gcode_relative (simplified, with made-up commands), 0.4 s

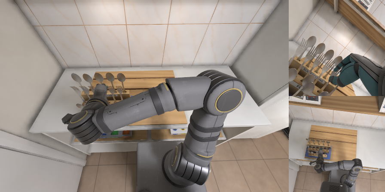R 305 316 221, 47 14 -87, 88 -11 46, 8, tips 13 24 104, 13 54 105, 5 36 62. Base. Head -2 53. Camera 13 156 596, 60 -2 -80, -3 -100 0

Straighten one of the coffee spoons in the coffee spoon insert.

G91 G1 X-0.3 Y20.3 Z-35.2 A1.9 B-0.5 C2.1 S8.4
